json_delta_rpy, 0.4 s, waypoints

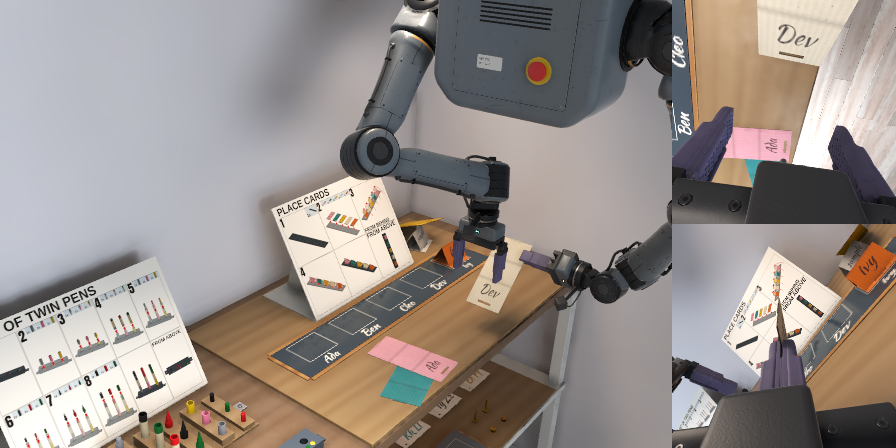R 254 72 181, 1 100 0, 68 0 -74, 0. L 95 118 196, 0 1 -100, -1 -100 -1, 94. Base. Camera -1274 -601 1004, 70 58 -42, 65 -76 1

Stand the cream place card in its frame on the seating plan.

{"right": {"position": {"x": 19.5, "y": 0.3, "z": -7.2}, "rotation": {"roll": 0.3, "pitch": 34.2, "yaw": 0.4}}, "left": {"position": {"x": -1.7, "y": 0.7, "z": -1.7}, "rotation": {"roll": -0.5, "pitch": 0.1, "yaw": 0.0}}, "base": {"forward": -0.1, "left": 0.0, "turn_left": 0.0}}
